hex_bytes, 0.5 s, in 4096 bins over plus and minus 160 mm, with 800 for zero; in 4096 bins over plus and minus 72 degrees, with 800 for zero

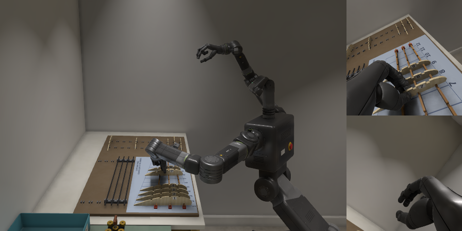R 167 222 1785, -70 71 -12, -70 -71 -12, 14, tips 15 32 125, 23 62 125, 7 61 125, -10 40 66, -22 40 59. L -18 757 1424, 23 97 9, 12 6 -99, 0, tips 15 -39 124, 23 -52 125, 5 -52 125, -10 -43 56, -22 -41 51. Base. Camera 820, 1 31 95, 100 -4 0

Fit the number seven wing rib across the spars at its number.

8027FE7FB800800800D938008008008008008008008008008008008008008008007D380D8847FF82E7F8FFF80080080080180D8007FC7F3809800800800800800800800800800
